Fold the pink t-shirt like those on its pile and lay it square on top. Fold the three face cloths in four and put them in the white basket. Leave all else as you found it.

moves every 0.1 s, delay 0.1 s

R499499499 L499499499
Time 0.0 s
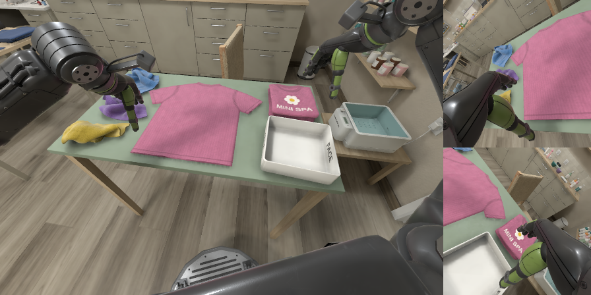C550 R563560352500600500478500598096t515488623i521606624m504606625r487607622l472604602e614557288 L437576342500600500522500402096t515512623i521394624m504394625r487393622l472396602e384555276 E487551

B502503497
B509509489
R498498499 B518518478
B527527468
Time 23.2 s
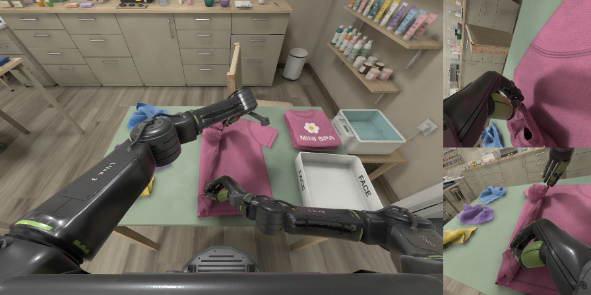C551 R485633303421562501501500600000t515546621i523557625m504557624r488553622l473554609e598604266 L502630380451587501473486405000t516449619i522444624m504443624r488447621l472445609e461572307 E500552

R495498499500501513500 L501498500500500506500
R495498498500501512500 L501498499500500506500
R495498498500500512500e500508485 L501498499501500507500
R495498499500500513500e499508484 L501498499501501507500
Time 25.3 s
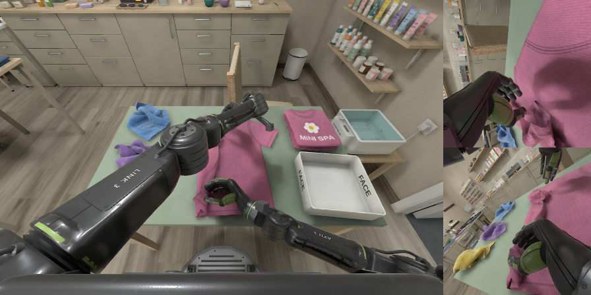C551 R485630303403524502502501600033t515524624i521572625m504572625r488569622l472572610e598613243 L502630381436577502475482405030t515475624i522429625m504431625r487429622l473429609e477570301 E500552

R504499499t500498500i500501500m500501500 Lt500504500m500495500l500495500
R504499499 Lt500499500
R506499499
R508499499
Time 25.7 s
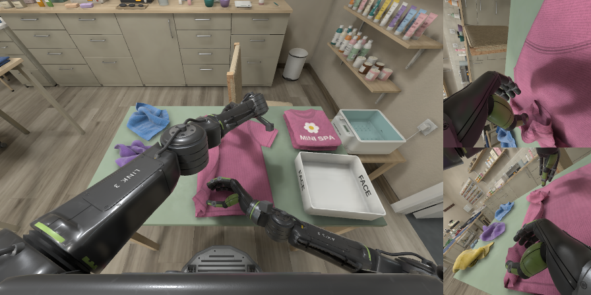C551 R487630303403524502502501600042t515518624i521576625m504575625r488576622l473577609e599612242 L502630381436577502475482405042t515482625i521425625m504425625r487424622l473422609e477570301 E500552

R510498499
R512497500
R507498499
R502499499
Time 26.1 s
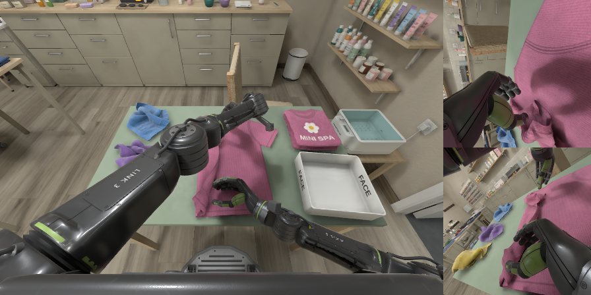C551 R492630303403524502503501600042t515518624i521576625m504575625r488576622l473577609e602610240 L502630381436577502475482405042t515482625i521425625m504425625r487424622l473422609e477570301 E500552

hold
hold
R502496500500499498500 L497494498500500498500
R505492500501499494500 L495488497500499496500
R509488502501500490500e519474528 L491482495500499494500
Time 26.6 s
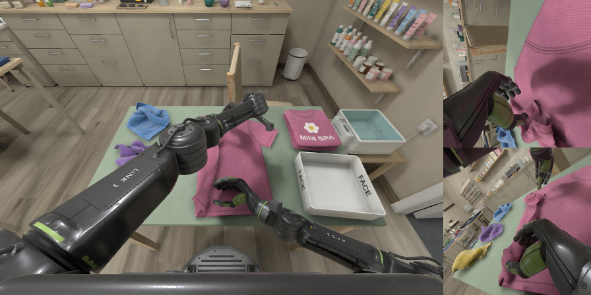C551 R492630303403524502502501600042t515518624i521576625m504575625r488576622l473577609e604608240 L502630381436577502475482405042t515482625i521425625m504425625r487424622l473422609e475570303 E500552

R513484503500500488500e522466532 L489477493500499493500e458491516
R516481504500500486500e521461532 L485473492501498491500
R516481504500500484500 L483474490501498490500
R514481505501499482500 L480476489500498490500
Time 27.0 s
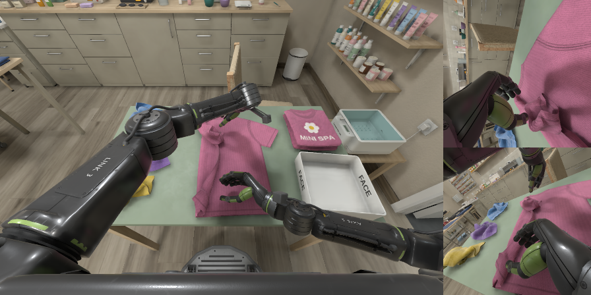C551 R498625304408539502502500600042t515518624i521576625m504575625r488576622l473577609e612595253 L499622379444583501475485404042t515482625i521425625m504425625r487424622l473422609e456567309 E500552

R512482505501499482500 L479480489500498491500
R511483506501498483500 L479481489500498491500
R510484507501497483500 L478482488499498492500
R510484509501497483500 L476482488499499492500
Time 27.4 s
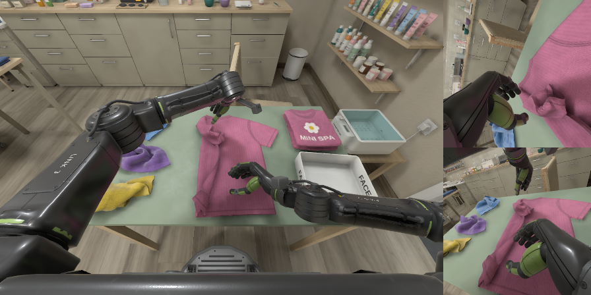C551 R505618306421561501501499600042t515518624i521576625m504575625r488576622l473577609e616582263 L491613375456590501476489404042t515482625i521425625m504425625r487424622l473422609e438566311 E500552

R509484509501497483500 L475484488500499492500
R508485510501497483500e495477522 L473485487500498491500
R507486511502497484500e493477522 L472485486500498491500
R507486513502497483500e491480522 L471486486500499492500
